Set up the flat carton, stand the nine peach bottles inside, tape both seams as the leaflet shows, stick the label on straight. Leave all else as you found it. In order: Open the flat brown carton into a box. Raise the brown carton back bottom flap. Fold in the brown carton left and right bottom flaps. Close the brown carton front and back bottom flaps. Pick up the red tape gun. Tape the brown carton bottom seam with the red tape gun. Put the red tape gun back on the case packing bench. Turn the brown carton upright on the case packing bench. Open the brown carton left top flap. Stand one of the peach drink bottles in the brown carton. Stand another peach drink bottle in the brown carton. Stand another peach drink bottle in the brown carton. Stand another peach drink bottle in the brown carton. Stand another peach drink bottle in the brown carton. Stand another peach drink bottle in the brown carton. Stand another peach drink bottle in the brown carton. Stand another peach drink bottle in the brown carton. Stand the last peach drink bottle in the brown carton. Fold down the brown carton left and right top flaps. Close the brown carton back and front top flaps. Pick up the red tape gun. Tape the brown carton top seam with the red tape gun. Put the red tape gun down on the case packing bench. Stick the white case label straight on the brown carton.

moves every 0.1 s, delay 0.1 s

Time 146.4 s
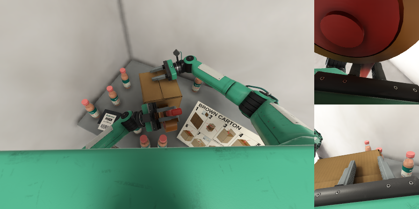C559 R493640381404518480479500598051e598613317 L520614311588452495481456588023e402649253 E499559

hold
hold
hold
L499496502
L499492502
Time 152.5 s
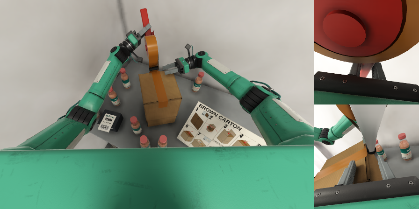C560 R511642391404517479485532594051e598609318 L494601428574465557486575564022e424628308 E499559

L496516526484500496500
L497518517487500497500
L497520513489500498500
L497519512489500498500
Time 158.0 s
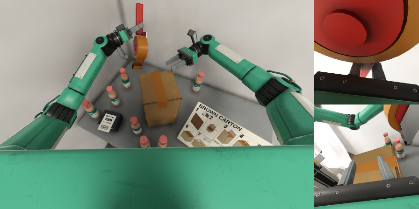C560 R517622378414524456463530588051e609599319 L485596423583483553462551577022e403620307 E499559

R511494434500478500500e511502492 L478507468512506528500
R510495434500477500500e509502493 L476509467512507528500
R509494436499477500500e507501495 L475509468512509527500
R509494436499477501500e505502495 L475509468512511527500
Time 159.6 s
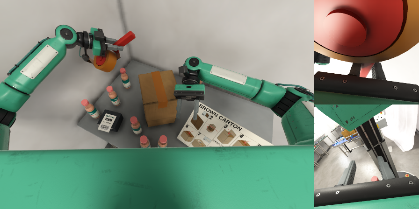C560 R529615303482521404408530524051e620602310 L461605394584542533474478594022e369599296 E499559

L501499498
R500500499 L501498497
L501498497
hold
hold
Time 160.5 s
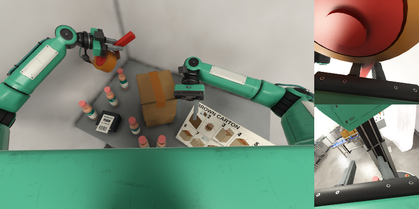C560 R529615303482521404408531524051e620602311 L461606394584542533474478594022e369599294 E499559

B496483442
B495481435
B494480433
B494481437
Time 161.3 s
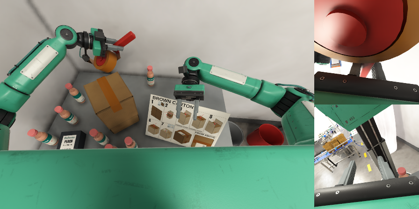C560 R528615303482521404408530524051e617602312 L461605394584543533474478594022e366599294 E499559

B500497490
B501494480
B502489464
B502485450
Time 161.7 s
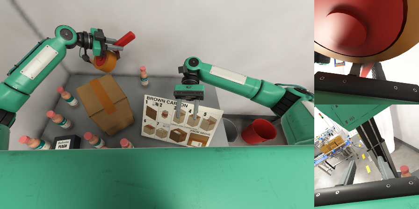C560 R529615303482521404408531524051e621602310 L461606394584542533474478594022e370599296 E499559

B502482440
B502480435
B502480434
B502481438
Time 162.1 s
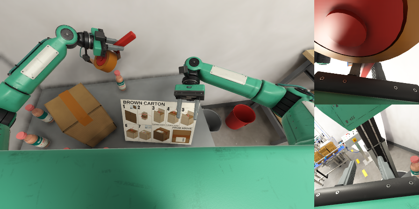C560 R529615303482520404408530524051e620602309 L461605394584543533474478594022e368599295 E499559

B501484447
B501488459
B501493474
B501496488
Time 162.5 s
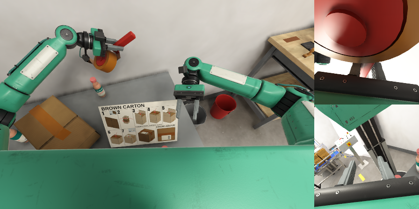C560 R528615303482520404408530524051e617602311 L461605394584543533474478594022e366599294 E499559

B502496488
B504493475
B506490458
B508486446
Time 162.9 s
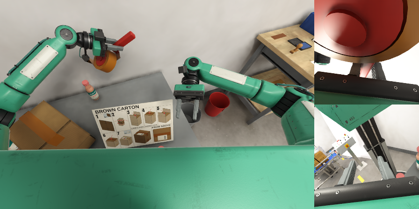C560 R529615303482521404408531524051e620602312 L461606394584542533474478594022e369599293 E499559

B510483438
B510482435
B509483436
B508485441
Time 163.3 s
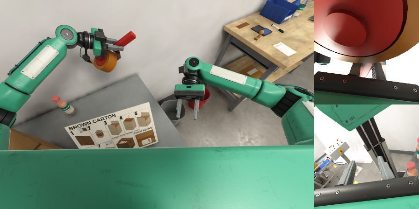C560 R529615303482520404408530524051e616602311 L461606393584543533474478594022e366599291 E499559

B507487450
B506491464
B503495480
hold
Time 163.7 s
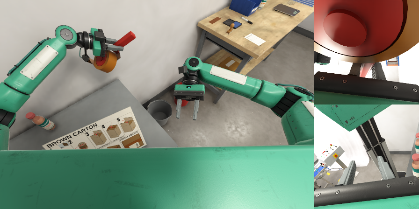C560 R528615303482521404408530524051e619602310 L461605393584543533474478594022e368599295 E499559

hold
hold
hold
hold
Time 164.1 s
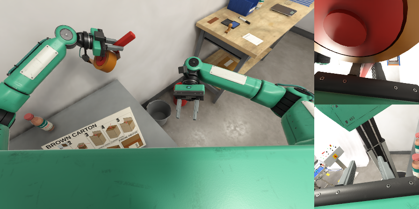C560 R529615303482521404408530524051e620602310 L461605394584542533474478594022e369599296 E499559

hold
hold
hold
hold
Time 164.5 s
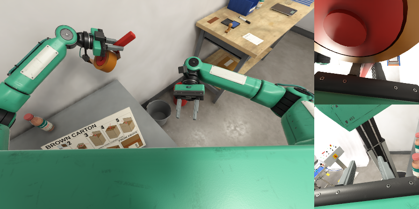C560 R529615303482520404408530524051e620602310 L461605394584542533474478594022e369599295 E499559

hold
R501501499 L501500499
R501507499e498508501 L501506499e502509502
R501516498e498517501 L501515498e502517502
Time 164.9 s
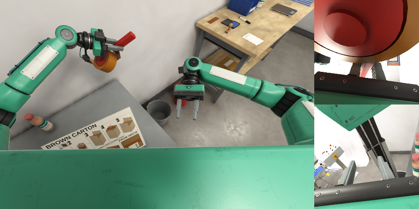C560 R529615303482521404408530524051e620602310 L461606394584542533474478594022e369599296 E499559

R501522499e498522501 L500521498e502521502
R500524499e498522500 L500522499e502522501
R500522498e498521501 L500521499e502520502
R501519498e499520501 L501518498e501519502
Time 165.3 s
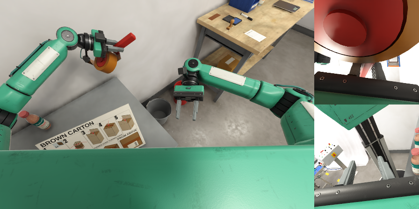C560 R528617303482520404408530524051e620601310 L461607394584542533474478594022e369599295 E499559

R501519499e499520501 L500517498e501519502
R501518499e499520501 L500516498e501519503
R501513499e499518502 L500512499e501517504
R501505499 L501504499e501509504
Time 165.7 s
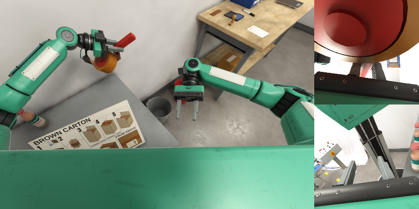C560 R529616303482520404408530524051e620602310 L461607394584542533474478594022e369600295 E499559

Le501501503
hold
hold
hold
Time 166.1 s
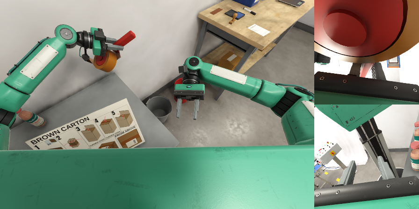C560 R529615303482521404408530524051e620602310 L461605394584542533474478594022e369599296 E499559

R500500499 L483515490505508512500
L466530481510516523500
L459534478511520525500
L459534477510522525500
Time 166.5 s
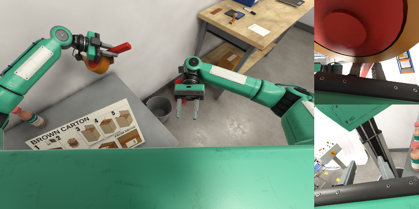C560 R529615303482520404408530524051e620602310 L451614389579556526495465593022e366597293 E499559

L460534478509523524500
L460534478508525523500
L459534478506526522500
L459533478505527521500e495490498
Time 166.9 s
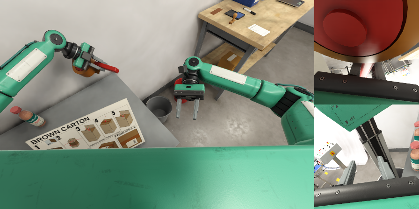C560 R529615303482520404408530524051e620602310 L433629380562578508541459581022e361593290 E499559

L458532478505528520500
L458532478503529518500
L458531478501530517500
L458530478500530516500
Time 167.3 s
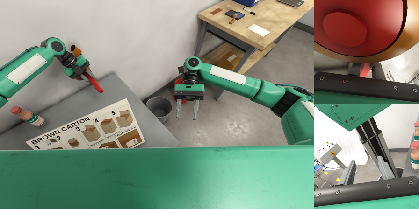C560 R529615303482521404408530524051e620602310 L415645370540591490580471552022e359591288 E499559

L458530478499530515500
L458530479497531514500
L458530479495531513500
L459529479493531511500
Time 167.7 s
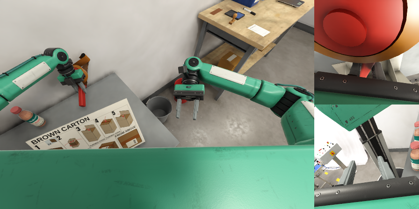C560 R529615303482521404408530524051e620602310 L395659361512596473599490509022e359590288 E499559

L459529479492530510500e503501504
L458529479490530509500e504501505
L459528479488530508500
L462528481488528507500
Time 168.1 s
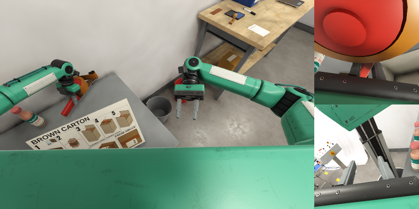C560 R529615303482521404408530524051e620602310 L376673352484589458593500464022e360591290 E499559

L478534489493517504500
L494539496
L502534500
L502524500
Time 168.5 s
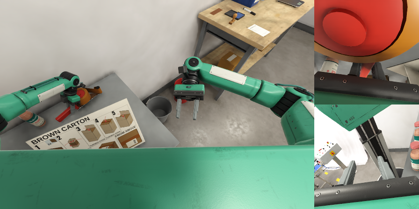C560 R529615303482521404408530524051e620602310 L368688348470583454584500445022e365597292 E499559

L502516500
L502511499
L502505499
L501502499
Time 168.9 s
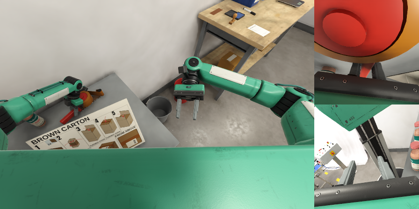C560 R529615303482521404408530524051e620602310 L368696348471585456584500445022e368601293 E499559

hold
hold
hold
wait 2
L501502499499500499534
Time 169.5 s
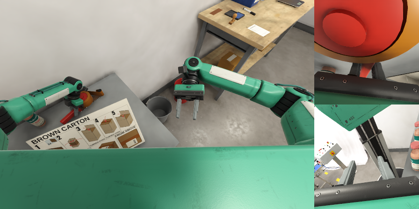C560 R529615304482521404408530524051e619602311 L368696348470585456584501445022e368601294 E499559

L501501499
hold
hold
hold
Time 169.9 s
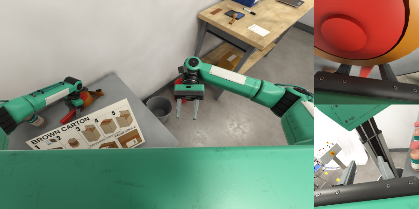C560 R529615304482520404408530524051e620602310 L368696348471585455584500445056e369602293 E499559

hold
L500493499
L500483499
L501471499e490486498
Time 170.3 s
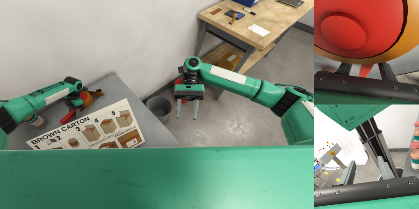C560 R529615303482521404408530524051e620602310 L368695348471585455584500445056e368601293 E499559

L500461499e486480496
L500466498
L501483498
L501496500500500500500
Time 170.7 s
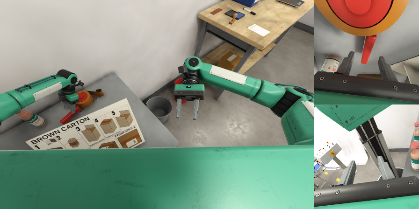C560 R529615304482521404408530524051e620602310 L368681348471585456584500445056e362594291 E499559

L501499500
hold
R510502506506502496460 L512491503501501500460
R526506520517505489460 L531476512503503498460
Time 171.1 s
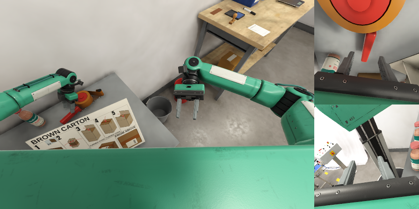C560 R529615304482520404408530524051e620602310 L368681348471585455584500445056e362593291 E499559

R538509531524508485462 L545465519504504497460
R541510534526509484500e528467492 L548462521504505497474
R540510535526511484500e526469490 L548464520503505497500
R539509536526512485500e525473486 L547464520503504497500
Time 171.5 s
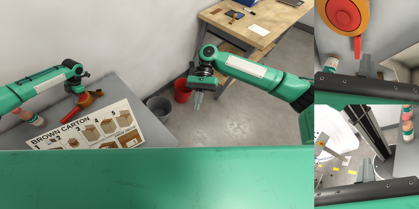C560 R540618314480548415416537541000e630590308 L382670354472588461581500441000e364591295 E499559

R539508536526513487500e524476483 L547464520504504497500
R540507536526514487500 L547464520504505497500e518491525
R541507536526515488500 L547464520504505497500e520483529
R541506537526516490500 L547464520504505497500e521473531
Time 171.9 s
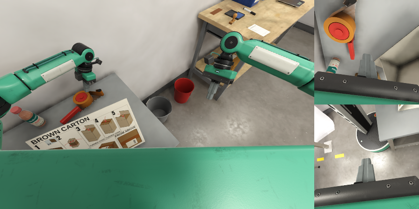C560 R560623332481584449438530572000e642579300 L405653365473591469576500435000e370588304 E499559

R540505538526516492500 L547464520504505498500e523470531
R540505538527516493500 L547464520504505498500e526472530
R531503528521513495500 L547464520504505497500e529476528
R514500512510506498500 L547464520504505497500e530472526
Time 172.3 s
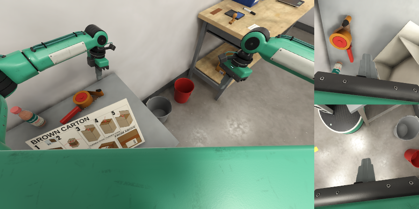C560 R578626349486598490461504592000e651573287 L426637375474594477571502429000e379576317 E499559

L546464520504505497500e533474525
L545464520504505498500e536480523
L546465519504505498500e537473521
L547465519504505497500e539473519
